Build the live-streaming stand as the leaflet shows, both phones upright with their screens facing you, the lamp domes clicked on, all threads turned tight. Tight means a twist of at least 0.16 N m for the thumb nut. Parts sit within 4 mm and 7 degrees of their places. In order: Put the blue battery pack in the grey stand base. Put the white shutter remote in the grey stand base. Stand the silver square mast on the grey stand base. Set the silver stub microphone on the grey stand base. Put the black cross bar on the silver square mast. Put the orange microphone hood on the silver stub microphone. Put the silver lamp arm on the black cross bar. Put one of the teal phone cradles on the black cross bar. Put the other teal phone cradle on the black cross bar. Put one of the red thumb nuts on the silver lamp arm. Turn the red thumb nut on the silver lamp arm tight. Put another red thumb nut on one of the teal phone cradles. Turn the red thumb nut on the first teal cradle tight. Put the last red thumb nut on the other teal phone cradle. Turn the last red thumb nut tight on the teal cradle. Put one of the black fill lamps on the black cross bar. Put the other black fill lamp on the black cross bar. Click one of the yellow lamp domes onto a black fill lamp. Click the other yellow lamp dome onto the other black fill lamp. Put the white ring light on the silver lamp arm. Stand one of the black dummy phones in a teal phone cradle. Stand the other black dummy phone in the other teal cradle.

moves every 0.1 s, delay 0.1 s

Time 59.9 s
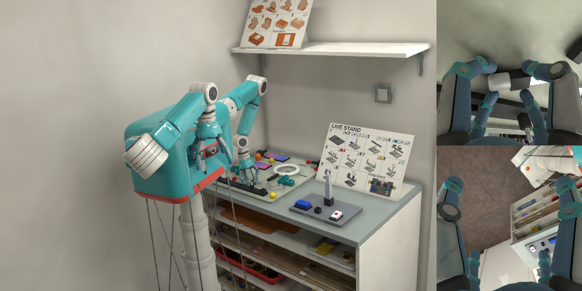C519 R480622571500600500554500584126t500427623i572500623m500572623r428500623e439594519 L518730752516598487587492548042t500528623i528500623m500472623r472500623e535612776

Lt500495500i495500500m500505500r505500500
Lt500495500i496500500m500505500r505500500
Lt500495500i495500500m500505500r505500500
Lt500495500i495500500m500502500r505500500
Lt500499499i498500499m500502499r502500499
L500499500t500491496i487500494m500514494r514500494
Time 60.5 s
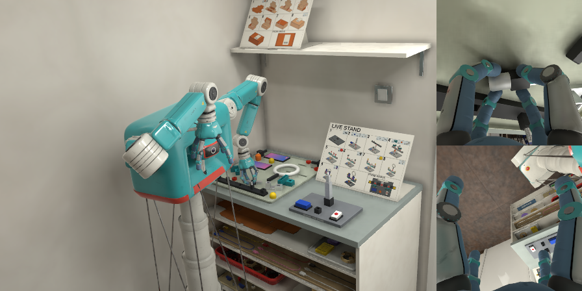C519 R480622571500600500554500584126t500427623i572500623m500572623r428500623e439594519 L518730752516598487587492548030t500521624i523500624m500478624r478500624e535612776

Lt500483491i476500487m500526486r525500486
Lt500478487i470500481m500531480r530500480
L500496500i471500482m500529481r529500481
L500491500t500480488m500529482r528500482
L500486500i472500483
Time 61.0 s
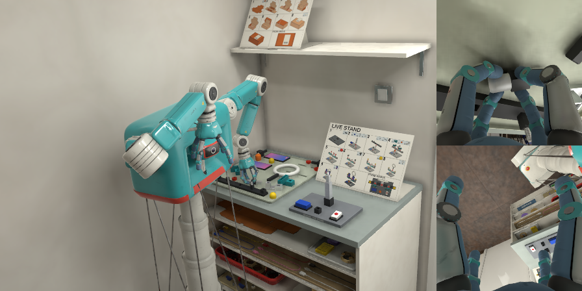C519 R480622571500600500554500584126t500427623i572500623m500572623r428500623e439594519 L518729752516598487587492548024t500518622i520500622m500481622r481500622e535611776

L499483500
L499488500
hold
L500498500
hold
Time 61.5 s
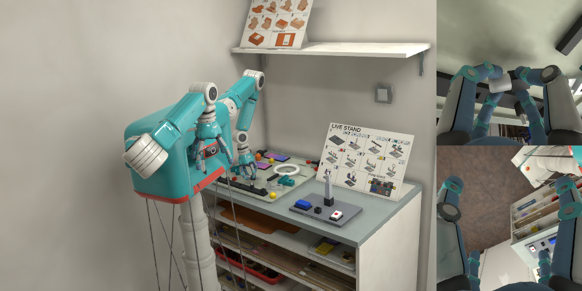C519 R480622571500600500554500584126t500427623i572500623m500572623r428500623e439594519 L518724752517598487587491548024t500518622i520500622m500481622r481500622e532605776

L501498499
L509492493498498499500
L520485484495495499500
L532482471490490500500
L539484461487485500500
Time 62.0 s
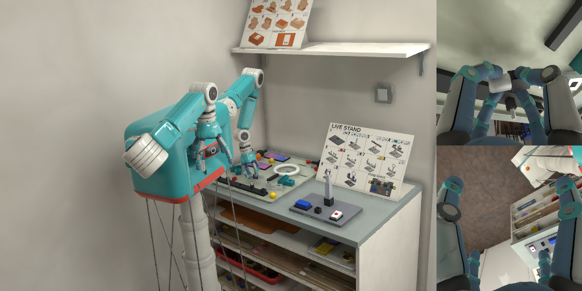C519 R480622571500600500554500584126t500427623i572500623m500572623r428500623e439594519 L522721749518597485585492551024t500518622i520500622m500481622r481500622e531601775

L541487455485481500500
L540490453483479501500
L537492452482478502500
L534493452482477503500
L531494452481475504500
